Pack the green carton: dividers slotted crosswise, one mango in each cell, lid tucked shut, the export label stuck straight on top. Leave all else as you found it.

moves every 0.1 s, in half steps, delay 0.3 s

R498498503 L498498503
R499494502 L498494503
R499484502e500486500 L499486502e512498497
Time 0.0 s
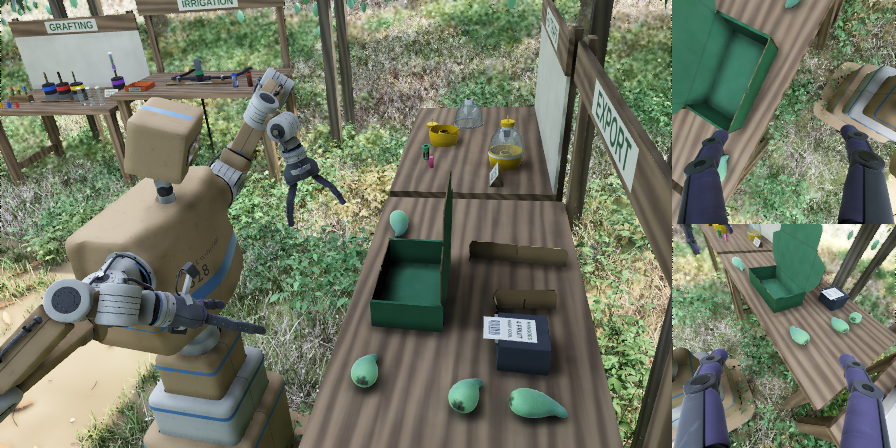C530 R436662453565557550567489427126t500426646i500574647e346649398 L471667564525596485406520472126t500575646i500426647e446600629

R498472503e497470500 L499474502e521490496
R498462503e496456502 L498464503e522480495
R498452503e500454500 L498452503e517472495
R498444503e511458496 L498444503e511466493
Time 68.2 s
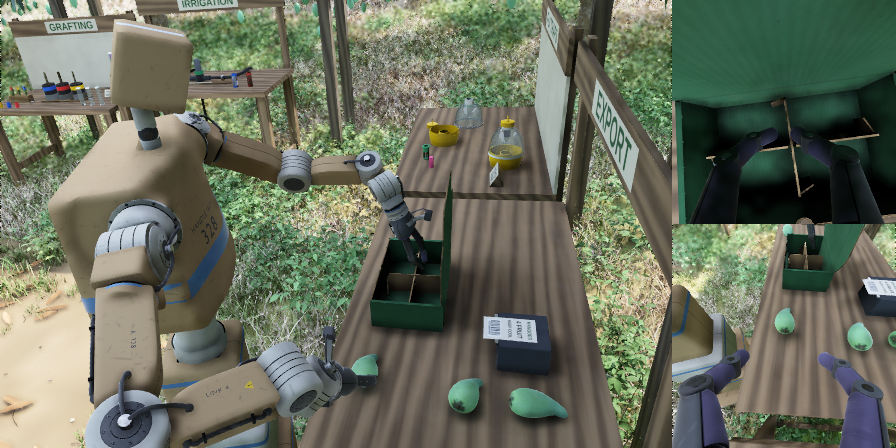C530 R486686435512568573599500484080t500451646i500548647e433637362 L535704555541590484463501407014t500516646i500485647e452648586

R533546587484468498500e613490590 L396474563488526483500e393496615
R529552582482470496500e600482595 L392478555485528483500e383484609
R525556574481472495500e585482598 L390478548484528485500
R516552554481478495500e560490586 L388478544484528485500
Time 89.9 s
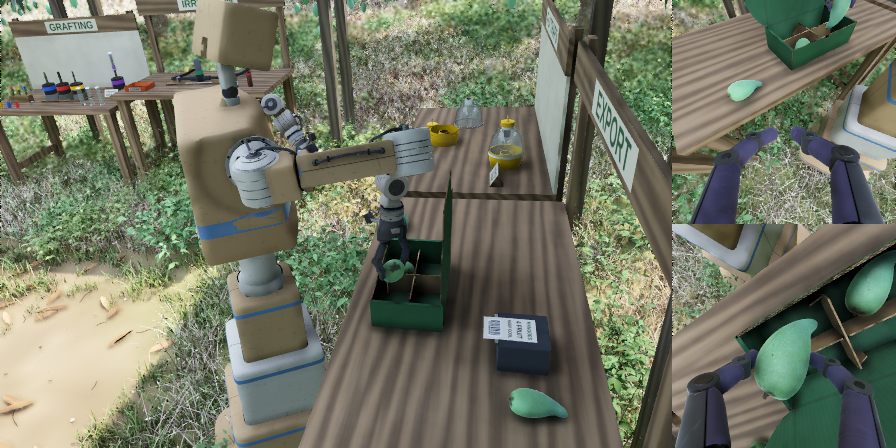C530 R517697534496600493573508568053t500465646i500534646e524602493 L473685655550569448428500431014t500515646i500485647e385635683

hold
R497514495496502499500
R495532491493502499500
R496546492494502498500
R497550495497502498500
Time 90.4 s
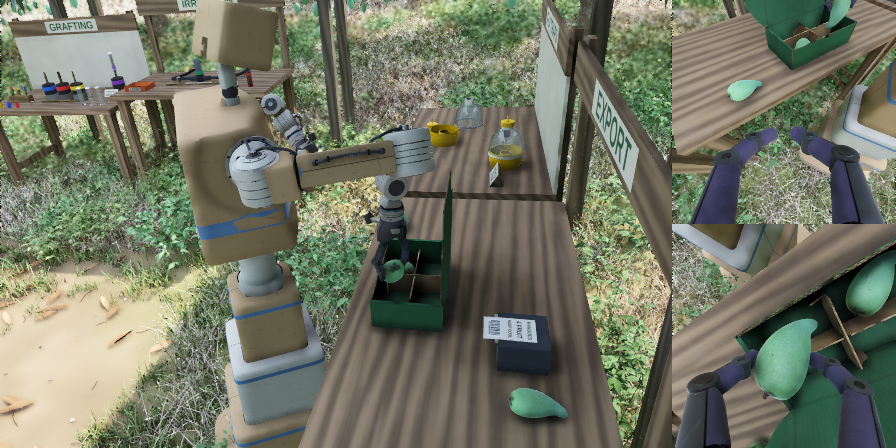C530 R517698534496600493573508568053t500465646i500534646e524603493 L473685655550569448428500431014t500515646i500485647e385635683

R497554495
R497554498
R500548497
R498538499
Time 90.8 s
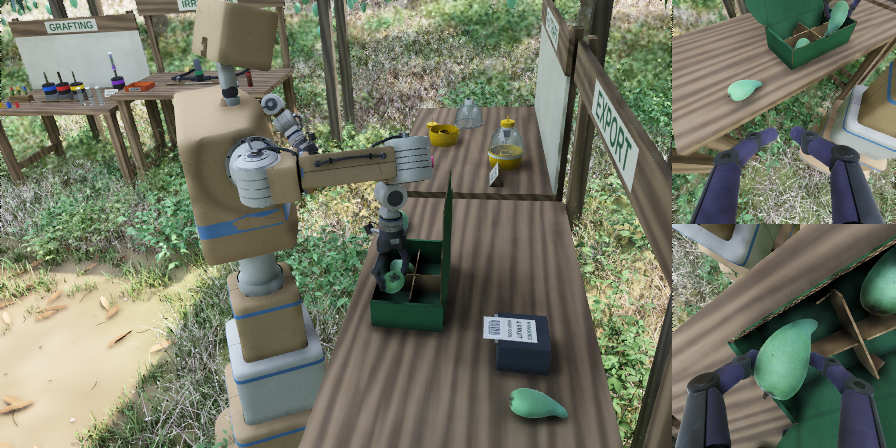C530 R516708532497599488574510566053t500465646i500534646e524610497 L473685655550569448428500431014t500515646i500485647e385635683

R498530499
R497526498
hold
R498504499
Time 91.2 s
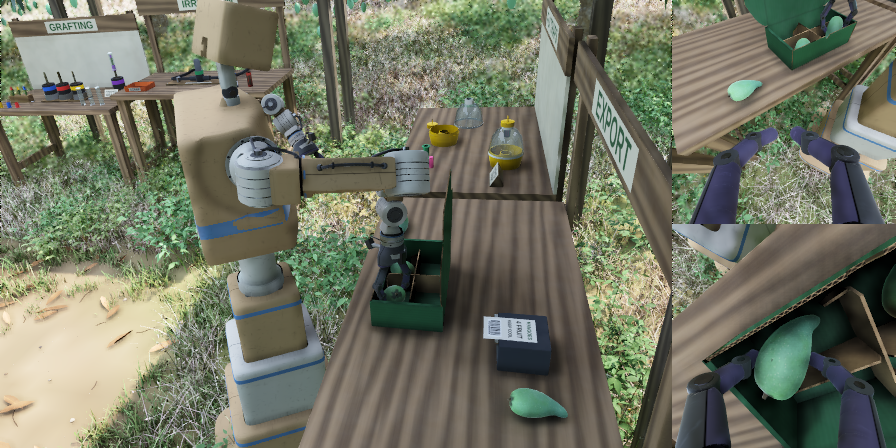C530 R516718532497599488574510566053t500465646i500534646e523617498 L473685655550569448428500431014t500515646i500485647e385635683

hold
hold
Rt500509499i500487498
Rt500503500i500496500
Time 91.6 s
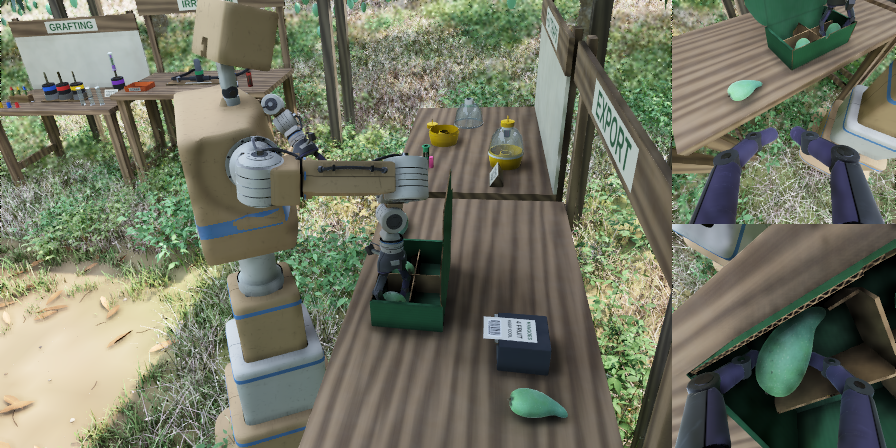C530 R516721532497599489574510566052t500465646i500534646e523619498 L473685655550569448428500431014t500515646i500485647e385635683

Rt500499500i500501500
R498498496t500497500i500503500
Rt500495500i500504500
hold
